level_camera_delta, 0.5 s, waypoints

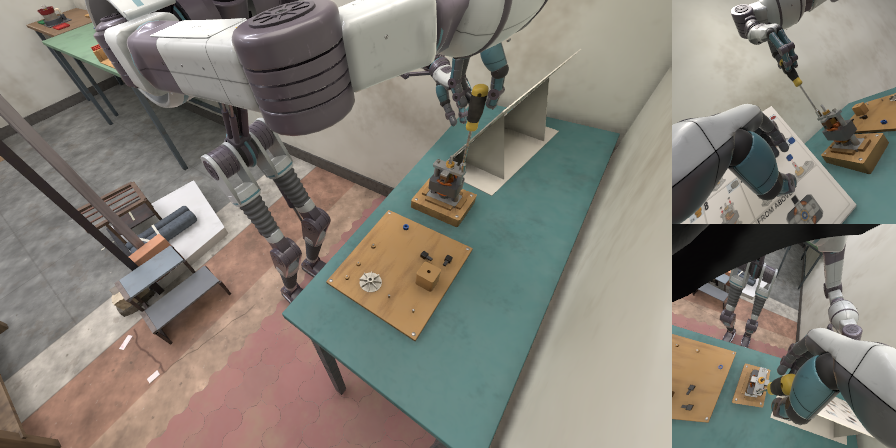R 262 375 643, 16 97 -20, -56 25 79, 40, tips 21 28 153, 34 88 154, 9 88 154. L 308 567 871, 22 79 -57, -27 61 74, 40, tips 21 -28 153, 30 -89 155, 6 -89 154. Base. Camera 1524, -9 76 65, 99 12 0

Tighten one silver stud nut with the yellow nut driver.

R500499502499374501499t500500500i500499500m500499500 L500499500500500500501t500500500i500500500m500500500
